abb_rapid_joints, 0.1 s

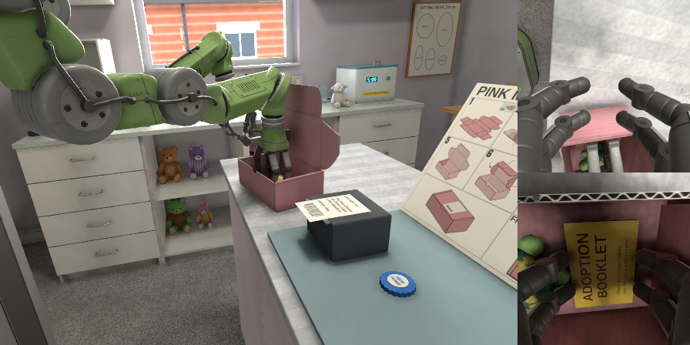R joints -27 16 57 20 41 -111 -27, 551 68 876, 0 10 -99, -1 99 10, 60, tips 19 -39 147, 18 38 147, -18 38 147, -18 -38 147. L joints 9 -13 74 58 61 -139 -133, 539 240 975, 20 -9 -98, 98 0 20, 26, tips 19 21 147, 18 -21 147, -18 -21 147, -18 21 147. Torso joints 732. Base. Camera 167 -678 1208, 39 85 -35, 90 -44 -5
T_ROB_R: MoveAbsJ [-26.9,16.4,57.2,20.2,41.4,-111.0,-27.3], vmax, fine, tool0;
T_ROB_R: g_MoveTo 60.3;
T_ROB_R: Set_thumb [18.5,-38.5,146.7];
T_ROB_R: Set_index [18.4,37.8,146.9];
T_ROB_R: Set_middle [-18.4,37.7,146.9];
T_ROB_R: Set_ring [-18.4,-37.8,146.7];
T_ROB_L: MoveAbsJ [9.1,-12.7,73.9,58.1,60.7,-139.0,-133.3], vmax, fine, tool0;
T_ROB_L: g_MoveTo 25.6;
T_ROB_L: Set_thumb [18.6,20.9,146.5];
T_ROB_L: Set_index [18.4,-20.7,146.6];
T_ROB_L: Set_middle [-18.4,-20.9,146.6];
T_ROB_L: Set_ring [-18.4,20.9,146.6];
Set_torso [731.6];
Set_base [0.0,0.0,0.0];

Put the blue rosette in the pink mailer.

T_ROB_R: MoveAbsJ [-27.0,16.5,57.1,20.2,41.4,-110.9,-27.3], vmax, fine, tool0;
T_ROB_R: g_MoveTo 63.5;
T_ROB_R: Set_thumb [18.5,-39.9,146.7];
T_ROB_R: Set_index [18.4,39.7,147.1];
T_ROB_R: Set_middle [-18.4,39.5,147.1];
T_ROB_R: Set_ring [-18.4,-39.8,146.7];
T_ROB_L: Set_thumb [18.6,20.6,146.5];
T_ROB_L: Set_index [18.4,-21.1,146.7];
T_ROB_L: Set_middle [-18.4,-20.9,147.2];
T_ROB_L: Set_ring [-18.4,21.1,147.0];
Set_base [0.0,0.2,0.0];
